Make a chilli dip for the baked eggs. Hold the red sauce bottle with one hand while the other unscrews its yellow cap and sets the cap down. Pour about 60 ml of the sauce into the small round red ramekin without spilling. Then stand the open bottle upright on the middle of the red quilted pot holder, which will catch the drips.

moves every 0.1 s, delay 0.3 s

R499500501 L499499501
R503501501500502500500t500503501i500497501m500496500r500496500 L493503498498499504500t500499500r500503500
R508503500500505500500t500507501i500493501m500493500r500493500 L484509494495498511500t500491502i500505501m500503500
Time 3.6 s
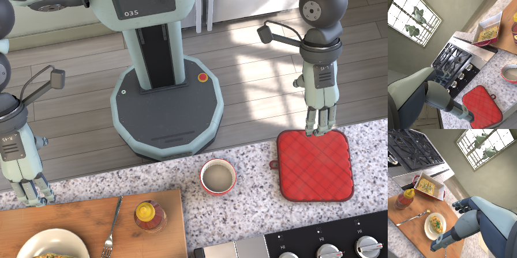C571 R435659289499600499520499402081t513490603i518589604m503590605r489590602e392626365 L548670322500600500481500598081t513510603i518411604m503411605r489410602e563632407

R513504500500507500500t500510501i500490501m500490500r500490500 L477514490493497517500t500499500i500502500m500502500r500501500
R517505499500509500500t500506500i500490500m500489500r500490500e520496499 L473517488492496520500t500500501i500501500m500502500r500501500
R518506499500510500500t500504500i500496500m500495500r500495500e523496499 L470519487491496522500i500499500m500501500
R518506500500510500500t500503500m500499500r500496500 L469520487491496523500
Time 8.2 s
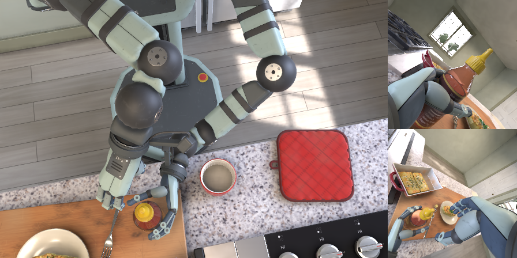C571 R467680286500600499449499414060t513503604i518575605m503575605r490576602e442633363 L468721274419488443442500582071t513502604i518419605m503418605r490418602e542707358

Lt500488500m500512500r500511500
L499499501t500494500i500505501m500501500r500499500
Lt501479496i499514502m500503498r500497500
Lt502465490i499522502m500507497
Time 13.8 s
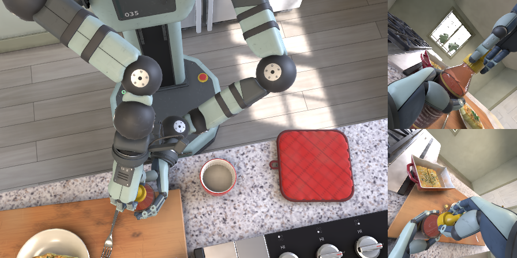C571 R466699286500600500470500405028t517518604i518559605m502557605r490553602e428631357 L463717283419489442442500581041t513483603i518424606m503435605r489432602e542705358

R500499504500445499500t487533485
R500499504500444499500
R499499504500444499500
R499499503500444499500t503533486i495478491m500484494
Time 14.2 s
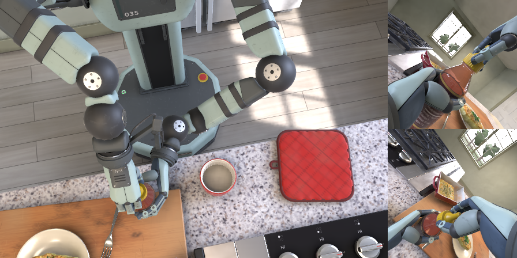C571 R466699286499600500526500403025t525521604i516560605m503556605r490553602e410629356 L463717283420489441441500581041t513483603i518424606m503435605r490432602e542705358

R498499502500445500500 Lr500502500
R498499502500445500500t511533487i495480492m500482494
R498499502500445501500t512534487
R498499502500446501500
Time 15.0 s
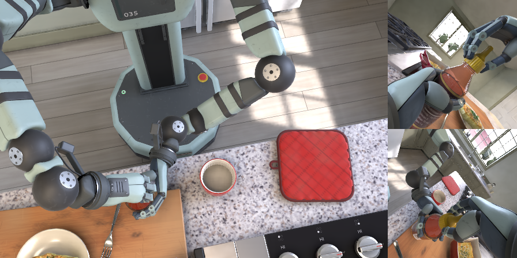C571 R466699287500600500597500526028t508518604i519558605m504560606r490553602e405645342 L462717283419489442442501582041t512483603i518425606m503435605r490432602e542705358

R498499504t500510498i501494499m501496499r500501501
Rt496500500i502499500m501501501r500504501
Rt497499500i501500500r500504501
Rm501501500r500504501
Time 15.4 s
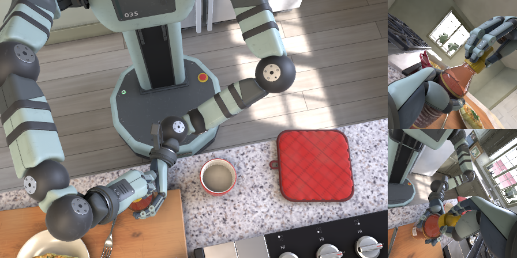C571 R465699287501600500573500568029t513518604i516559605m503559605r490549601e416657336 L462717283419490443442501582040t512483603i517426605m503435605r490432602e542705357

Rt500500499i500501500m501501500
R500500502500503500500t500498499i500502499m501503499r500504500
R500499503500511500500t501494500i499506500m500506499r500509500
R500499503500521500500t502493501i499509500m500509499r500510500 Lt506467489r500502500
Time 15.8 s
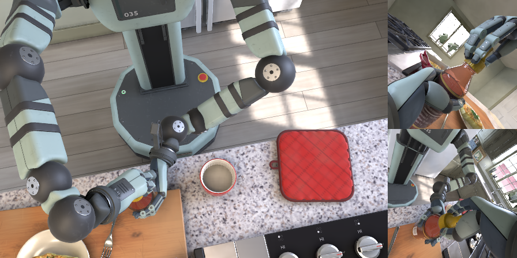C571 R465699287500600500571500570033t509516604i519560606m504561606r490553602e417657335 L462717283419490443442501582040t512483603i517426605m503435605r489432602e542705357

R501498504500536500500m499509499r500511500
R502498503501549500500t502497500m499504500r500509500
R502498503500556500500m499499500e467469524
R502499502500557500500t501500500
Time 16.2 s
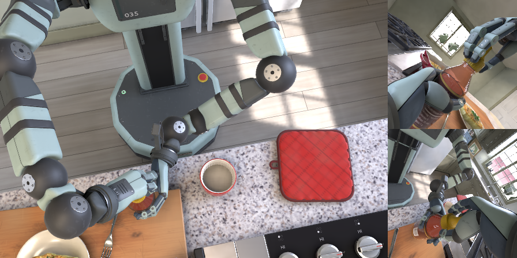C571 R465699287500600500581500559043t510511604i518565605m504567605r490561602e413653337 L463717283419489442442500581040t513483603i517426605m503435605r489432602e542705358

R502499501500556501500m500498500 Lt503468490i500513501
R503499500500556501500
R503499499500556501500
R503499499499556500500
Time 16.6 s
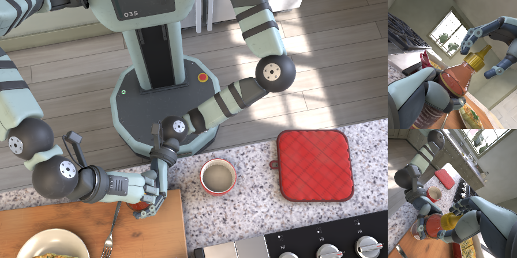C571 R466699288500600500599500488049t512509604i518570605m503571605r489570602e399640347 L462717283419489443442500582040t514483603i517426605m503435605r489432602e542705358

R502500499499556500500
R501499500500556501500e547493505
R500499499500557501500
R500499499500556500500
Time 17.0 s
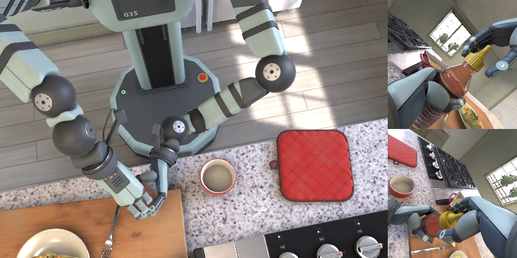C571 R466699287500600501561501420049t512509604i518570605m503570605r489570602e402631354 L463717283419489443442500582041t514483603i517424605m503435605r489432602e542705358

R500500500500549500500
R500500501500541500500
R499500501500524500500
R499499502500509500500
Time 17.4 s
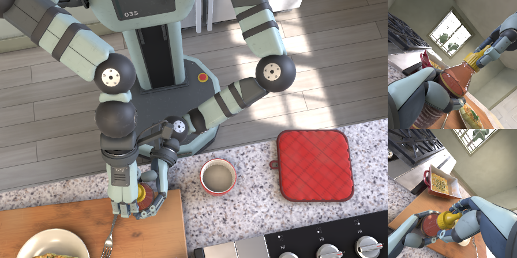C571 R466698286500600500486500401049t512509604i518570605m503570605r489570602e423630357 L463717283419489443442500582041t514483603i517424605m503435605r489432602e542705358

hold
Lt502468490i501515500
Rt501502500i500498500m500498500r500498500
R501500500t501505500i500495500m500495500r500495500
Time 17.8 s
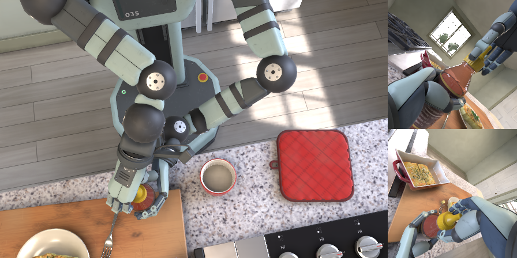C571 R466699286500600500449500414049t512509604i518570605m503570605r489570602e436635357 L463717283419489443442500582041t514483603i517424605m503435605r489432602e542705358

R501500499m500495500 Li500513501m501511496r500504500
Rt500505500i500495500m500495500r500495500
Rt500504500i500495500m500495500r500494500
Rt500499500i500495500m500495500
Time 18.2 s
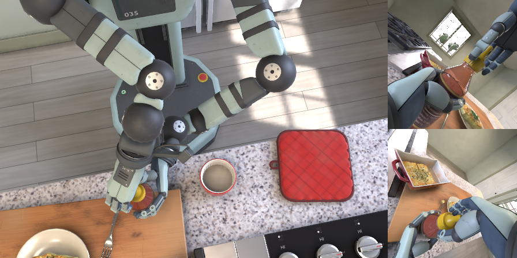C571 R466699286500600500449500414045t513510605i518568605m503568605r490568602e437635357 L463717283419489443442500582040t512483603i518426605m503435605r489432602e542705358

Ri500495500m500495500r500494500
Ri500495500m500495500r500494500
Ri500494500m500495500r500494500
Ri500494500m500495500r500494500
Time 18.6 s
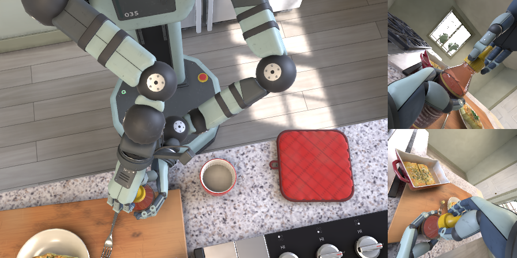C571 R466699285500600500450500414036t513514605i518561605m503562605r490562603e437635357 L463717283419489443442500582041t512483603i518425606m504435605r489432602e542705358

R500499502500499500500t500502500i500499500m500499500r500495500
R500499502500492500500t500513498i500495498m500498499
R500499502500484500500t501523496i499490497m500496498
R499499502500475500500t502527493i499486495m500493497
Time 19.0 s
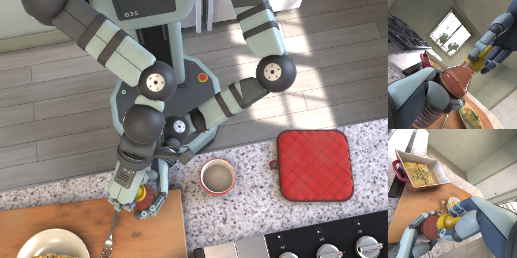C571 R466699285500600500450500414033t513511605i518556606m503557606r490555603e437635357 L463717283419489443442500582041t512483603i518425606m504435605r489432602e542705358

R499499502500467499500i499485495m501492497
R500499503500456499500t501526493i500482495m501489497r500498500
R500499503500448499500
R500499503499443499500
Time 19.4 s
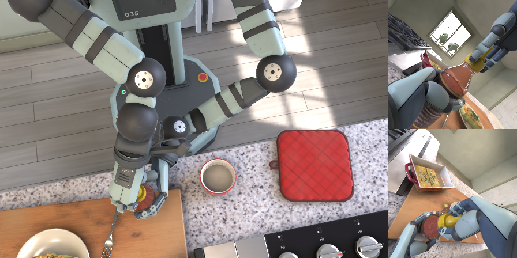C571 R467699285500600500468500405029t513515604i517557606m503557605r490551603e430632357 L463717283419489442442500582041t512483603i518425606m504435605r489432602e542705358

R500499504499442499500
R499499504500443499500 Lt505468490m500511496
R499499503500443500500
R499498503500442500500
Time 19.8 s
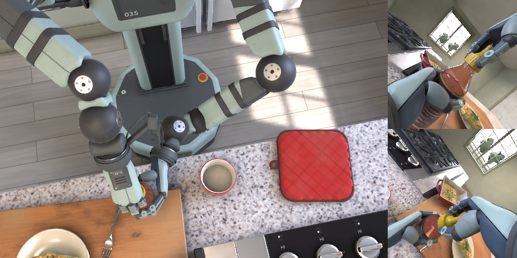C571 R467698286500600500537500407028t514515605i519555606m503557606r490550603e408630356 L463717283419489443442500582041t512483603i518425606m504435605r489432602e542705358

R499498503500442500500
R498498503500442500500
R498498503499444500500 Lr500502500
R498498503500449500500
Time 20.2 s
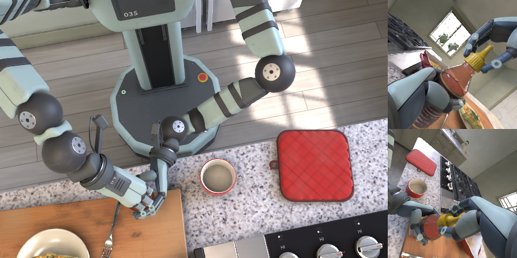C571 R467698287500600500593500463028t513515605i519555606m503557606r490550603e399637350 L462717283419489442442501582041t513483603i518425606m503435605r489432602e542705358

R498497503500457500500
R498497503500467500500
R499497503500477500500
R499497503500488500500t502523494i497486495m500490496
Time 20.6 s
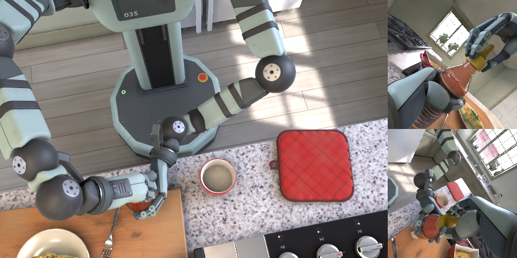C571 R466697287500600500591500540028t513515605i520555606m503557606r490550603e409648340 L462717283419489442442500582041t513483603i518425606m503435605r489432602e542705358

R499498503500496500500t502520495i497487495m500491496
Rt502518496i498488496
hold
R499497503500502501500t501519496i500487496
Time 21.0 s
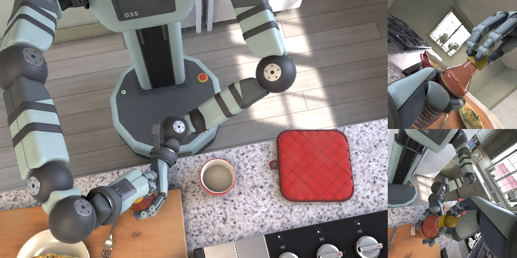C571 R466697287501600500571500570029t513515605i519556606m503557606r490550603e418658335 L463717283419489442442500582041t513483603i518425606m503435605r489432602e542705358

R497487502500511501500e495487505
R494475501500520500500t501520495i499486496 L502497502
R492468502499524500500t501522495 L510488505
R494473502500523500500t501523494i499486495 L519479507
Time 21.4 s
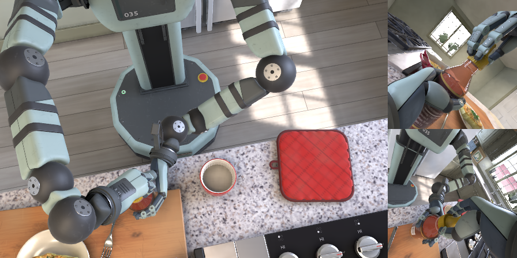C571 R466696287500600500571500570029t513515605i518556606m503557606r490550603e419658335 L462717283419489443442500582041t513483603i518425606m503435605r489432602e542705358

R501498497500524500500m501491497 L532478509499500497500
R509525492500525500500t501524494i500485495 L541484510499501493500e540482518
R513544489500527500500 L544491509498502487500
R513551489500530500500t502527492i499484494m501490496 L542494509497502482500
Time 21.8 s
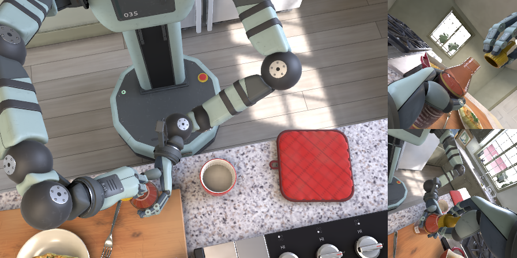C571 R463686286500600500589500545029t513515605i517556606m503556605r490550603e411647340 L466713284419489442442500582041t513483603i518425606m503435605r489432602e546702359

R511553491500531500500 L539498510496502480500
R509553493499532500500 L537501511496502480500
R507553494499531500500 L537503511496503480500
R506552495499530500500e499518490 L538504510496503480500
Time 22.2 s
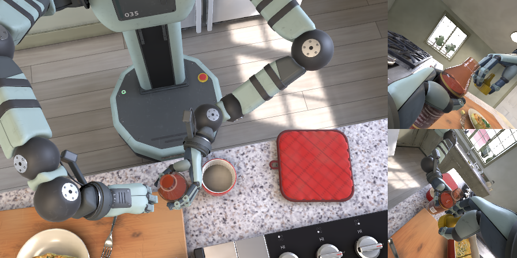C571 R468701282500600500600500508029t512515605i518555605m503557606r490550603e406647341 L483709288417501444444512582041t513483603i518425606m503435605r489432602e563693368

R504548497500528500500e501519489 L539506509496502480500t503468490i500513500r500503499
R502541498499524501500e503517491 L538507509496502480500
R500532500499519501500e505514493 L536508510496502479500
R499524501499514500500e506511495 L535508510497502480500
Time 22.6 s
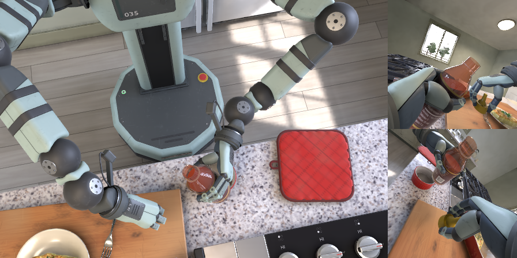C571 R471723279500600500593500465029t512515604i517556605m504557606r490550603e404652338 L499712293419522446453531583041t513483603i518425606m503435605r489432602e574686379

R499512501499508499500e504507497 L532508509497502481500
Re503504498 L528507508497502483500
R499499501500500500500 L523506507498502486500
L518504505498501489500
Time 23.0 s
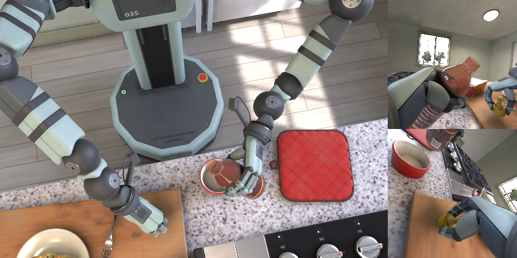C571 R472738278499600500579501439029t512515604i517556605m504557606r490550603e405657335 L515716296426541447467546582040t513483603i517426605m503435605r489432601e581682390

L510503503499500493500
hold
Lt502469490
hold
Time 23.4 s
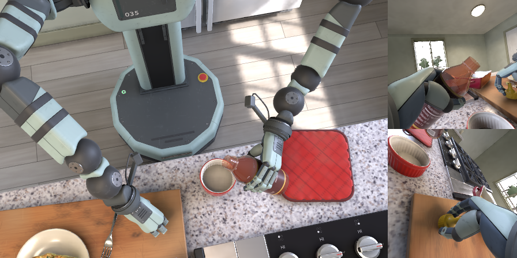C571 R472739278499600500578500437029t512515604i517556605m504557606r490550603e405657335 L525720299434554447478554581040t513483603i517426605m503435605r489432601e584680398

hold
R499501501
R499504501
R498506501
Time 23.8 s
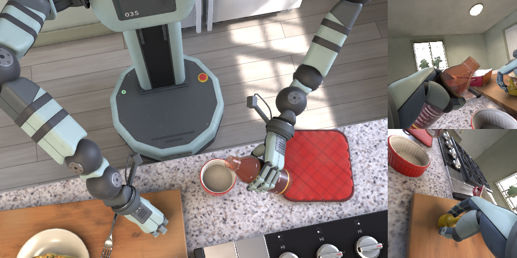C571 R472739278499600500578501438029t512515604i517556605m504557606r490550603e405657335 L526721299436555447479555581040t513483603i517426605m503435605r489432601e584680398

R498505501
R499505501
R499506502 L499498502
R498499502
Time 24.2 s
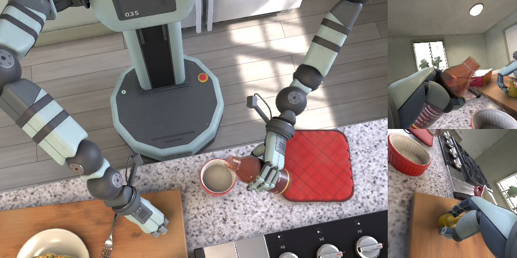C571 R472741278499600500578501438029t512515604i517556605m504557606r490550603e405658335 L526720299436555447479555581040t513483603i517426605m503435605r489432601e584680398

hold
L499499500
hold
hold
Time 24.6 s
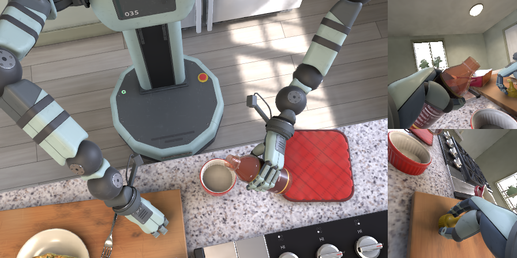C571 R472741278500600500578500438029t512515604i517555605m504556605r490550603e406659335 L526720300436555447479555581040t513483603i517426605m503435605r489432601e584680398

R499499501
Rt502518496i500490497m500493497 Lt501469490r501503500
Rt500504500i500498500m500498500 L499498501
R499498502t500499500i500501500m500501500
Rr500501500
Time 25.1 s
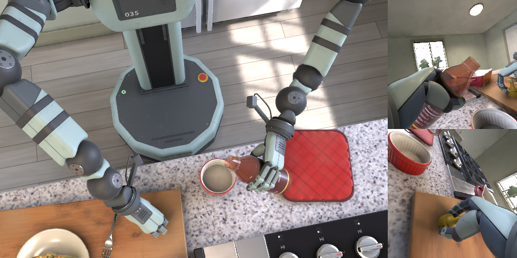C571 R472741278499600500578501438029t512515604i517555605m504556605r490550603e406659335 L526721299436555447479555581040t513483603i517426605m503435605r489432601e584680398

Rt500500499i500501500m500501500r500502500
Rt500500499m500501500
R499496501t500497500i500503500m500504500r500505500
R499488501t500495500i500510499m500509499r500509500
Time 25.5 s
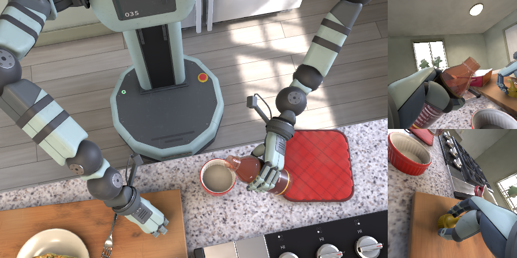C571 R472741278499600500578501438033t512512605i517557605m503558606r490550603e406658335 L526721299436555447479555581040t512483603i517426605m503435605r490432602e584680398

R500478501t500493500i500512499m500511499r500511500
R501469501i500511500m500510500r500514500
R502466502t500498500r500511500
R504464502r500510500
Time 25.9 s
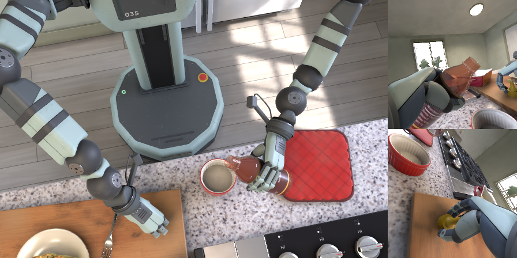C571 R472739278499600500578501438039t512510604i517561605m503562605r490555603e405657335 L526721299436555447479555581040t512483603i517426605m503435605r490432602e584680398

R507465502t500501501
R510468502
R512473502
R514479503
